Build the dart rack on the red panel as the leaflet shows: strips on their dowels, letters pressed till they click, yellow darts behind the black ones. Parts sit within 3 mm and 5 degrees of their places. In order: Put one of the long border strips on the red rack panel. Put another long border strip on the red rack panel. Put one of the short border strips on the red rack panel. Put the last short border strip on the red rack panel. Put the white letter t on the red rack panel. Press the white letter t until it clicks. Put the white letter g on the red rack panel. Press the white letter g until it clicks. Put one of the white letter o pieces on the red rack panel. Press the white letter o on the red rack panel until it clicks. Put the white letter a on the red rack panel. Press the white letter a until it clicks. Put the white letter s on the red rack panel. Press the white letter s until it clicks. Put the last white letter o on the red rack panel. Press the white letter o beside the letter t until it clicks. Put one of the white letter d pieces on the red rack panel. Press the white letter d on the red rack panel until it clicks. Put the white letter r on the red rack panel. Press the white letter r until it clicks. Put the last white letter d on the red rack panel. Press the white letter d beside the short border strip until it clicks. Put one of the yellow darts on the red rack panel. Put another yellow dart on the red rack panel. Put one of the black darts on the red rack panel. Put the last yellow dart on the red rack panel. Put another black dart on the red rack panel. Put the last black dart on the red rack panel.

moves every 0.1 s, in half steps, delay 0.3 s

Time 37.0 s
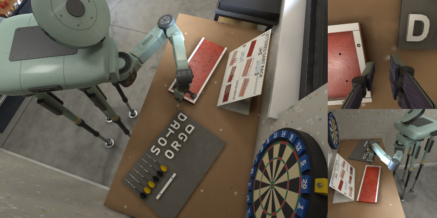C568 R516751364500600500437500422024e499702455

R476500367497554499500
R477500369497556499500
R475500370498560501500
R476502372498560501500
R476502367497560499500
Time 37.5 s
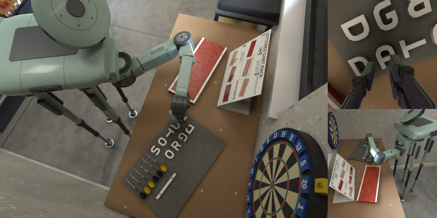C568 R510751329500600501409500458024e520699422

R476502372497558499500
R476500372497558499500
R478500371497554499500
R478502371497552499500
R479504373497548499500e465516380
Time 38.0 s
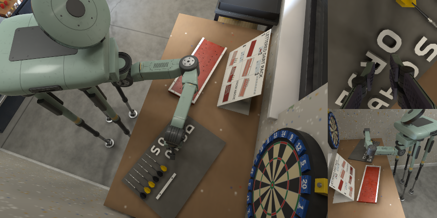C568 R504751298499600501400499506024e525700385

R479506377497544499500e456518381
R480514388499536498500
R484522407499528498500
R490528431497516499500
R494530451497508499500
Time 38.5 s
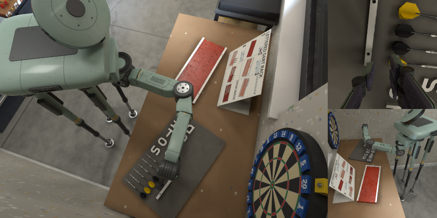C568 R497751262499600501415499553024e517703352

R500520475
hold
hold
hold
R503516505
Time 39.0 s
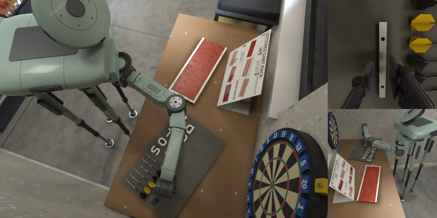C568 R494757248500600501422499562024e508706336

R506530511
R505532509
R504526503
R500518500
R500512500
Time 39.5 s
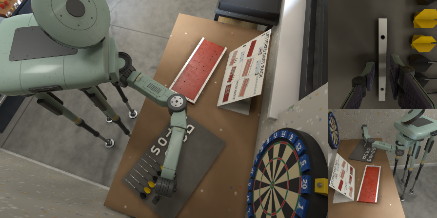C568 R495761249500600500421500562024e509708337

hold
hold
R500500500500502500483
hold
hold
